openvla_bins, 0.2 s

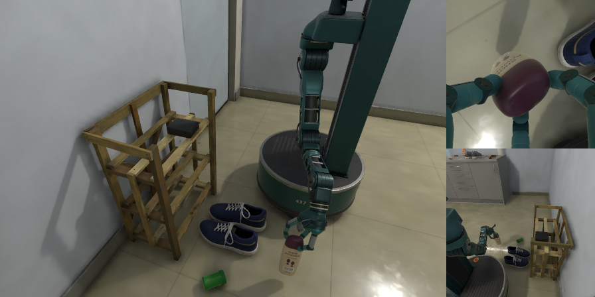R 276 343 949, -34 79 51, -15 -58 80, 41, tips 0 -31 152, 33 19 155, -15 9 155. Camera 1063, 0 -81 -58

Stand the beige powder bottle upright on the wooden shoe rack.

119 112 109 128 129 129 45 128 128 128 128 128 128 128 128 128
